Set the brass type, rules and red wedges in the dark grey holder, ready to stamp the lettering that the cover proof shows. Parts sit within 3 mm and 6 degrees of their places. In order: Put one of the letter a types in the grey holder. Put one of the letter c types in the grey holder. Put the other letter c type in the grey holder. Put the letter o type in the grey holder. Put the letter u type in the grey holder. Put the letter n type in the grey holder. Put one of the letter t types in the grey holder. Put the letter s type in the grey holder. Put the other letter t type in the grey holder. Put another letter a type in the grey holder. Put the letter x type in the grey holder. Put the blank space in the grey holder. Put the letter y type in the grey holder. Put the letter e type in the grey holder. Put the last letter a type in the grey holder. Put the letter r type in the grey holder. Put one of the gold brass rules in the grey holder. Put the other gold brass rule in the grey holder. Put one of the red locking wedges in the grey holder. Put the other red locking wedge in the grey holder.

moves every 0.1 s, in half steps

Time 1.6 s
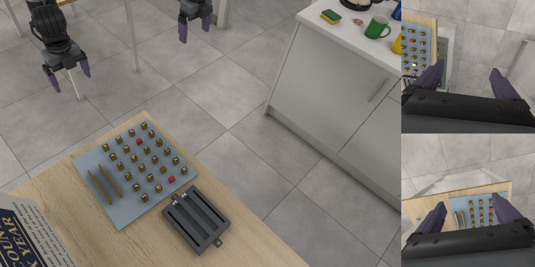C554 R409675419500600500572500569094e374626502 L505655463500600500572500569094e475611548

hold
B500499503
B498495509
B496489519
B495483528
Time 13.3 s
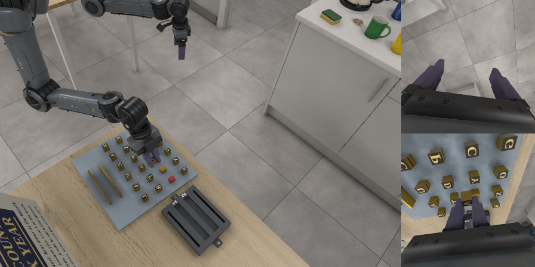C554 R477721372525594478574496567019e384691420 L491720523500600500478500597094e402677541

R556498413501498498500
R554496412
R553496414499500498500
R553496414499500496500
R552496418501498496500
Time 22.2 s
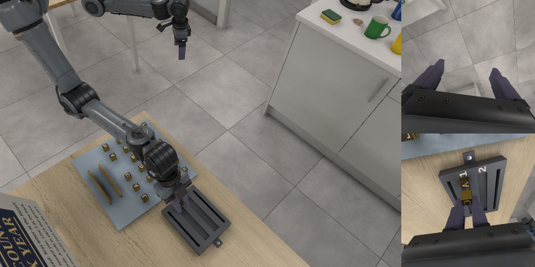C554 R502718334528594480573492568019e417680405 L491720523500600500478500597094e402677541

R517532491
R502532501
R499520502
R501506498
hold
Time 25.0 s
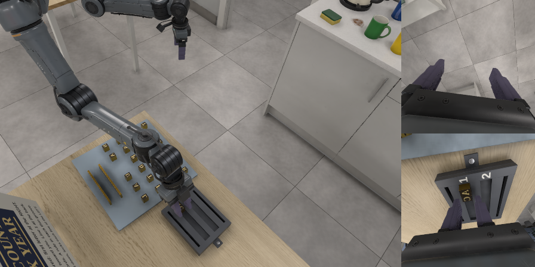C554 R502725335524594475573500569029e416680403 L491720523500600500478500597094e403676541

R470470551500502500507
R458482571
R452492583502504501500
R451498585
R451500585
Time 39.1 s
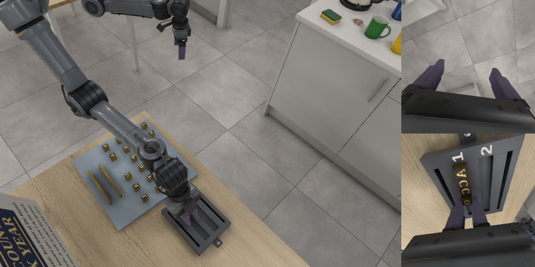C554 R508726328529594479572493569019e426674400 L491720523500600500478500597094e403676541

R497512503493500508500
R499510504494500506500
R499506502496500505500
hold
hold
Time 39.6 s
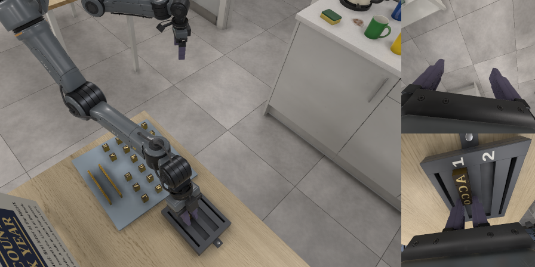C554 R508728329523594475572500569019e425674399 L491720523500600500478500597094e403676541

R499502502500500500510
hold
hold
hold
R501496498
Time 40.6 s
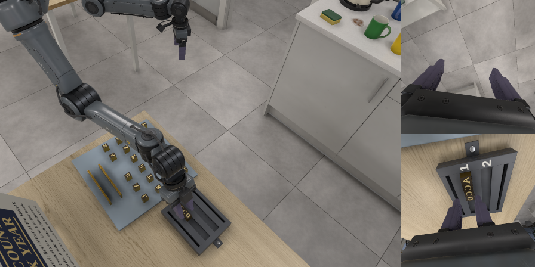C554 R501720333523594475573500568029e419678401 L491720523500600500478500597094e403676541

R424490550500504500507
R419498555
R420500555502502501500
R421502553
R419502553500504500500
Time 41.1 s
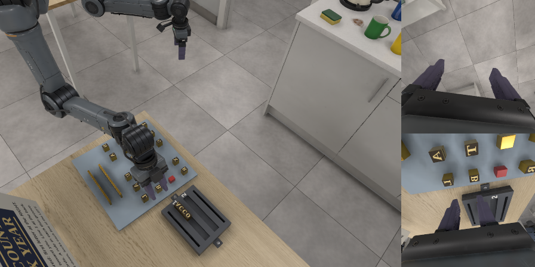C554 R480719348523594474575500567036e398688412 L491720523500600500478500597094e403676541

R419502553
R419502553
R424504552501502502500
R431506548501504502500
R447512536500504500500
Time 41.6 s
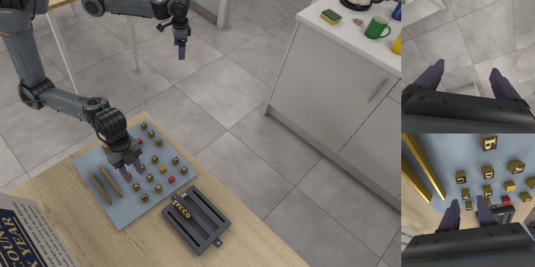C554 R459720361522594474576500564036e376691422 L491720523500600500478500597094e403676541

R464520522
R484520512
R497516503
hold
R500504500
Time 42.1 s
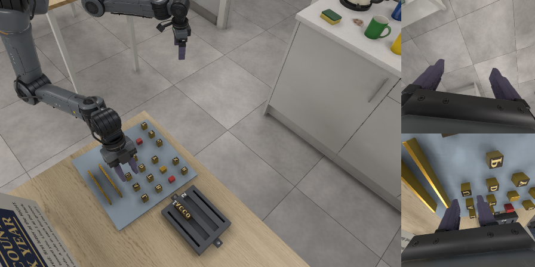C554 R456724363522594473577500564036e371691427 L491720523500600500478500597094e403676541

hold
hold
R500514500
R500528500
R500528500
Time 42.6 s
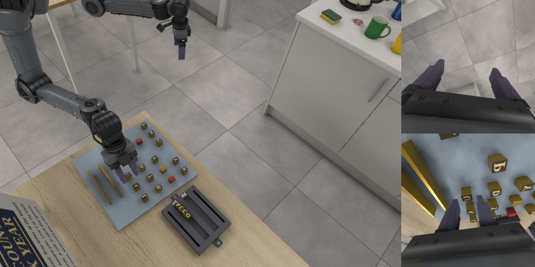C554 R456727363522594473577500564036e371691428 L491720523500600500478500597094e403676541

R500520500
hold
R500502500
R500500500500500500475
hold
hold
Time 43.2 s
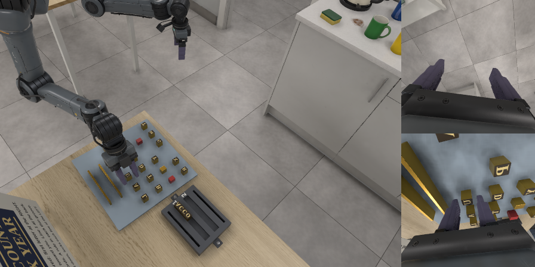C554 R456730363522594473577500564033e372691430 L491720523500600500478500597094e403676541

hold
hold
hold
R500498500
R502488501
R505472497
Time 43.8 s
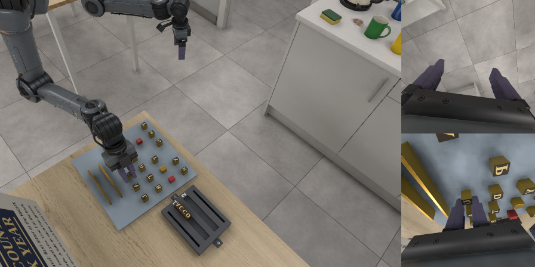C554 R456729363522594473577500564019e371691429 L491720523500600500478500597094e403676541

R516460488502498499500
R530454478
R552460466502498499500
R567472451501498498500
R578484444501498498500
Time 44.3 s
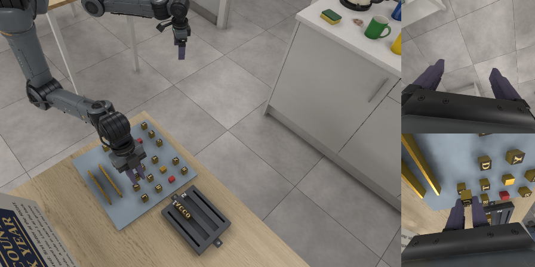C554 R467719356524594476576498565019e384691421 L491720523500600500478500597094e402677541

R577494446501498498500
R577498446501498496500
R577498446501498496500
R577498446501498498500
R578498444501498498500
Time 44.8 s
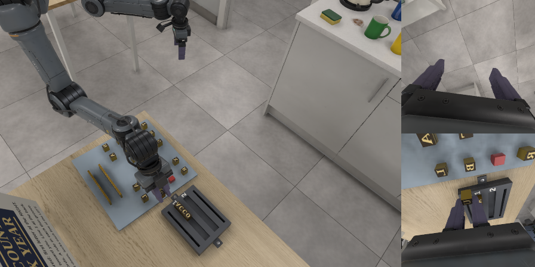C554 R488718341526594478574496567019e407686410 L491720523500600500478500597094e402677541

R578500444501498496500
R577500446501498496500
R575500447501498496500
R566500453501498498500
R542516471501498498500
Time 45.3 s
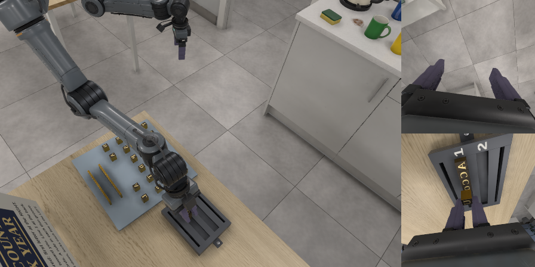C554 R509718327528594480573493568019e427672399 L491720523500600500478500597094e402677541

R518530489501496496500
R504532501
R499520502500500500500
R502508499
R501502498
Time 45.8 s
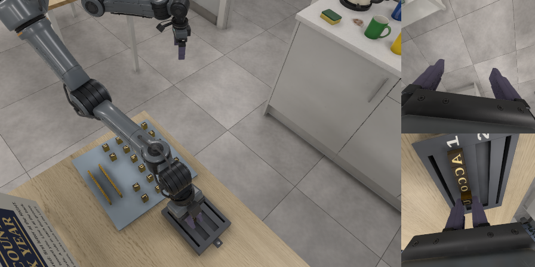C554 R511724325529594481572491569019e430670398 L491720523500600500478500597094e403676541

hold
hold
hold
hold
R500502500
R500506500
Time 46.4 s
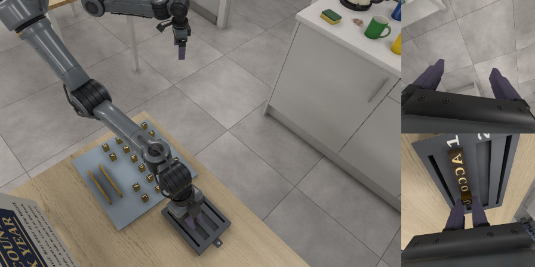C554 R511724325529594481572492569019e429670398 L491720523500600500478500597094e403676541

R498508499
R497506497
R496506499497500503500
R498508501494500506500
R497512503491500508500
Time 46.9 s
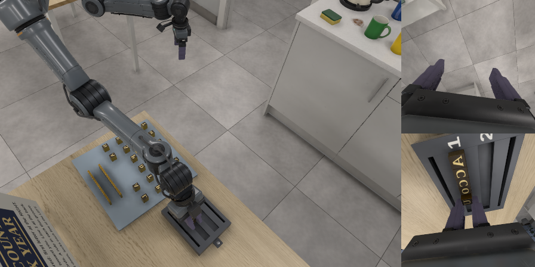C554 R511726325527594479572495569019e429670397 L491720523500600500478500597094e403676541

R497512503494500506500
R499508504496500505500
R500502500497500503500
hold
hold
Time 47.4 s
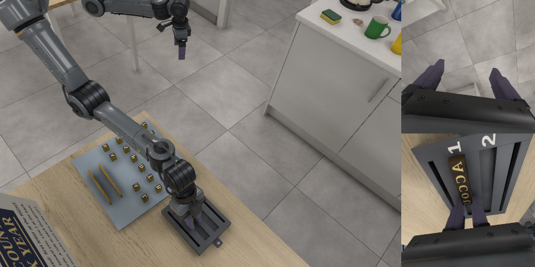C554 R511728326524594475572500569019e428670397 L491720523500600500478500597094e403676541

hold
R500502500500500500510
hold
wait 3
R500500500
R500494500
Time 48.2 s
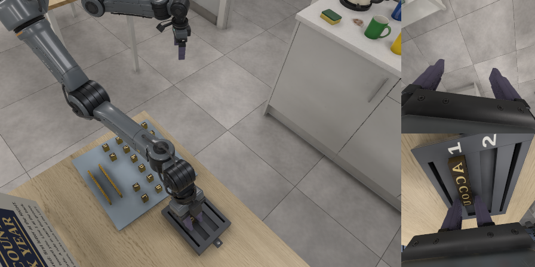C554 R511728326524594475572500569029e428670397 L491720523500600500478500597094e403676541

R500482500
R494470505
R480468517
R460476534500502500507
R440488553
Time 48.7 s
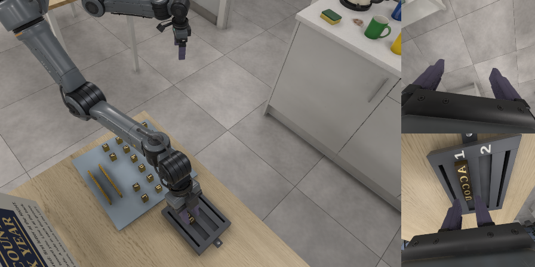C554 R508722328524594475572500569029e423675400 L491720523500600500478500597094e403676541

R426498563500502500500
R419502567
R419502567502502501500
R421502568
R423502568499502502500
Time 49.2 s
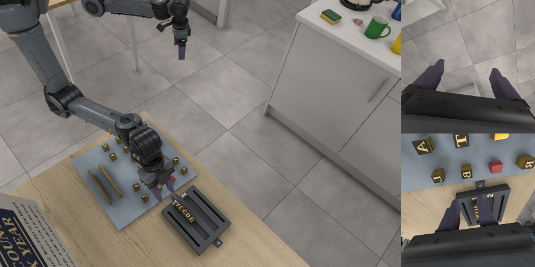C554 R485720347524594475574500568036e400688412 L491720523500600500478500597094e403676541

R421502568499502502500
R419502567502502501500
R421502568502502501500
R423502568
R421502568500502500500
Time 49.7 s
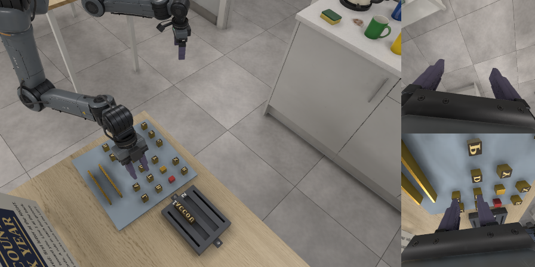C554 R463721366523594474575500566036e374691420 L491720523500600500478500597094e403676541

R419502567500504500500
R419502567
R421500566
R426500565502502501500e399458509
R432502559e407452497
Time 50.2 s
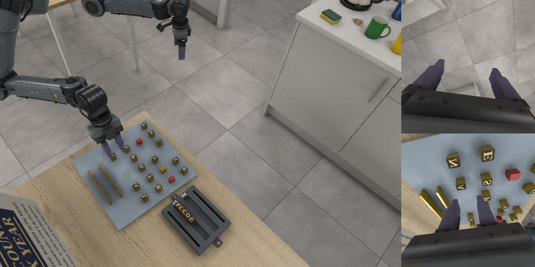C554 R441720384522594474576500565036e344682424 L491720523500600500478500597094e403676541

R444508548500502500500e423452485
R460512534e446462484
R480514519e476482497
R496512507e495496509
R501508502e501502509
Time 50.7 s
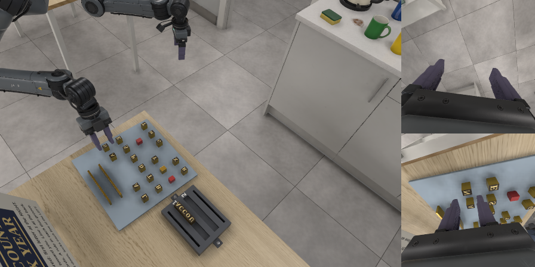C554 R431723392522594473577500564036e331674421 L491720523500600500478500597094e403676541

Re501502504
hold
hold
R500516500
R500530500
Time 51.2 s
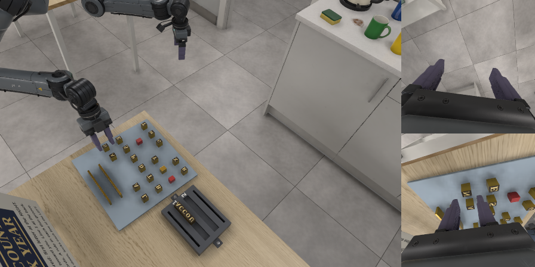C554 R431725392522594473577500564036e332674422 L491720523500600500478500597094e403676541

R500528500
R500520500
hold
R500504500
hold
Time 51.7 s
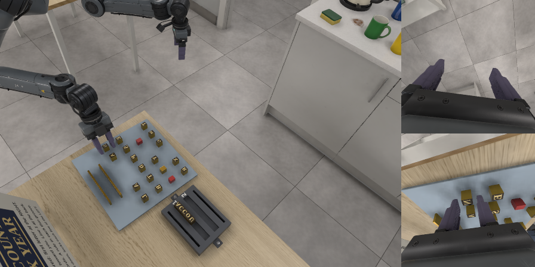C554 R431730392522594473577500564036e332675427 L491720523500600500478500597094e403676541

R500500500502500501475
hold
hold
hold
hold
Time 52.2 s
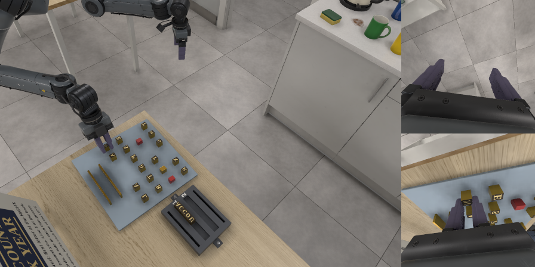C554 R432730392522594474577500564019e333676429 L491720523500600500478500597094e403676541

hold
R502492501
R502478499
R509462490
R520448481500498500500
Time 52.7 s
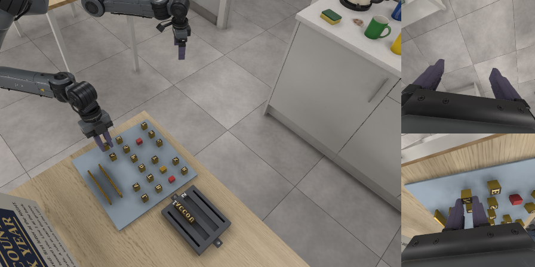C554 R432727392522594474577500564020e334676426 L491720523500600500478500597094e403676541

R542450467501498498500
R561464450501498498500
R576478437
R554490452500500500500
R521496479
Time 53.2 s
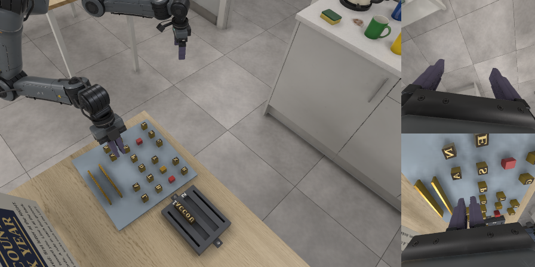C554 R448716379523594475576498565011e354687426 L491720523500600500478500597094e402677541

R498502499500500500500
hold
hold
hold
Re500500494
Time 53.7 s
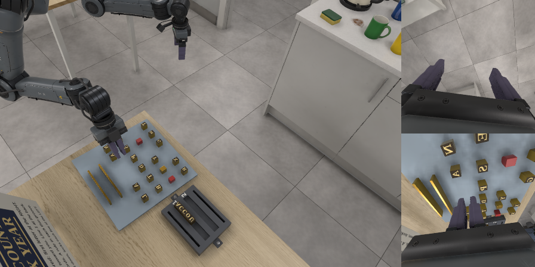C554 R447717379523594475576498565011e355687426 L491720523500600500478500597094e403676541

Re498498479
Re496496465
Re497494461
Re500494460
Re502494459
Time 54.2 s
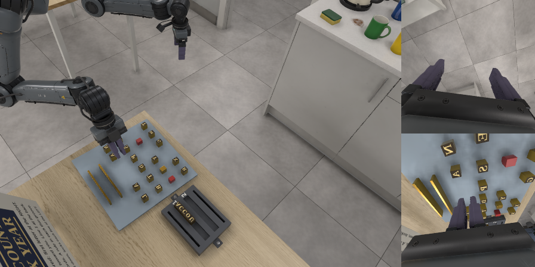C554 R447717379524594475576498565011e354686418 L491720523500600500478500597094e403676541

R496500505500500500525
R488500511e486492485
R475500520501496502500
R464502529503494505500
R455506537505492506500
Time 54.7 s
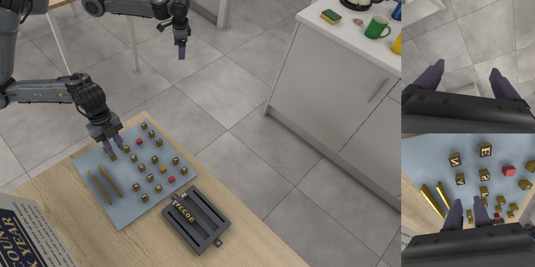C554 R442717383523595477574499567032e348683414 L491720523500600500478500597094e403676541

R450514541505492506500
R457522539505492506500
R469528526505492506500
R485526514503494505500
R496520507
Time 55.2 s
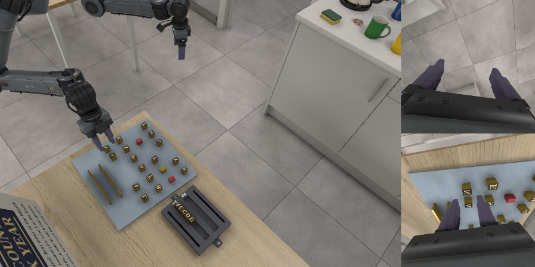C554 R432722391520596482570499572036e341681425 L491720523500600500478500597094e403676541

R498512499499498502500
hold
hold
hold
R502514499500502500500
